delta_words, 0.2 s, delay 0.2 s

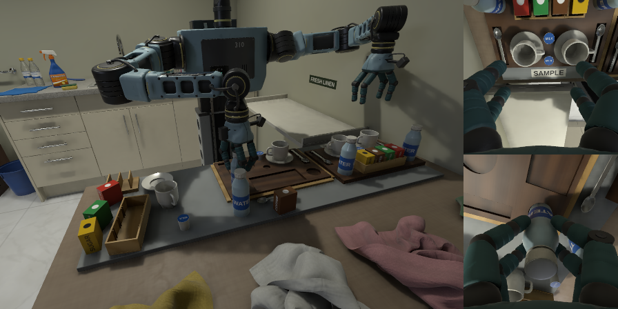R 5 322 560, -1 100 -2, 58 -1 -82, 22, tips 19 -19 130, 19 19 131, -19 19 131, -19 -19 131. L 449 198 764, 0 100 0, -97 0 -25, 79, tips 19 48 131, 19 -47 132, -19 -48 131, -19 48 131. Base. Camera 420, -2 45 89, 100 4 0

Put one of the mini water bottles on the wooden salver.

R right 0 open 17t500490500i500511500m500510500r500490500 L right 0 open 1t500500501i500500500m500500500r500501500
